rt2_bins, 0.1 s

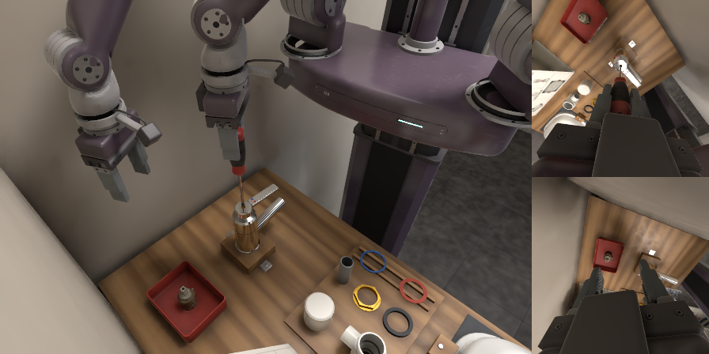R 495 -282 298, 0 0 -100, -94 -35 0, 58. L 351 -163 334, 1 0 -100, -89 -46 -1, 29. Base. Camera 681 169 725, -55 -44 -71, -60 80 -3

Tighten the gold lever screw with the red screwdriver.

0 128 128 128 128 128 128 97 127 128 128 128 128 87 255 128 128 128
